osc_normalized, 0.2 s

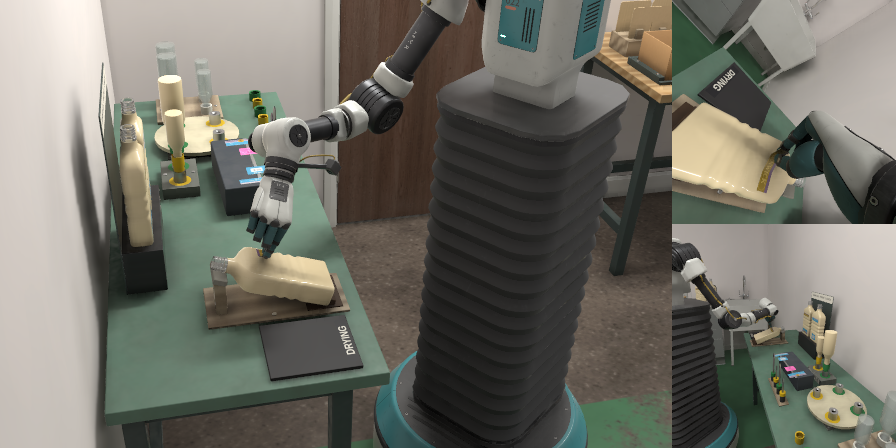R 557 -208 131, 30 -16 -94, 66 75 8, 0, tips 15 40 124, 17 51 125, 6 44 67, -10 41 61, -22 40 55. Base. Camera 1414 731 987, -63 -56 -53, -67 74 1

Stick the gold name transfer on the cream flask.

[0.034, 0.008, -0.055, 0.038, -0.035, 0.012, 1.00, 0.000, 0.000, 0.000, 0.000, 0.000, 0.000, 0.000, 0.000, 0.000, 0.000, 0.000, 0.000, 0.000, 0.000, 0.000, 0.000, 0.000, 0.000]
